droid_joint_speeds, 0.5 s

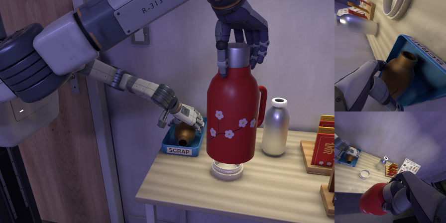R joints 108 10 -75 36 107 -85 -33, 686 -46 1256, 0 0 -100, 42 91 0, 55, tips 15 12 124, 21 82 125, 3 83 125, -13 75 121, -28 78 110. L joints 20 55 -34 112 16 -92 27, 475 423 839, -24 55 -80, -97 -12 21, 96, tips 15 18 120, 21 -112 121, 4 -112 122, -12 -113 118, -28 -110 98. Torso joints 703. Base. Camera 716 -630 1430, -26 87 -43, 96 27 -5

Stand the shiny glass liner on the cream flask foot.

[0.00, 0.00, 0.00, 0.00, 0.00, 0.00, 0.00, 0.58, 0.000, 0.000, 0.000, 0.000, 0.000, 0.000, 0.000, 0.000, 0.000, 0.000, 0.000, 0.000, 0.000, 0.000, 0.000, 0.15, 0.03, 0.21, 0.03, 0.23, -0.06, 0.09, 0.00, 0.000, 0.000, 0.000, 0.000, 0.000, 0.000, 0.000, 0.000, 0.000, 0.000, 0.000, 0.000, 0.000, 0.000, 0.000, 0.000, 0.000, 0.000, 0.000]
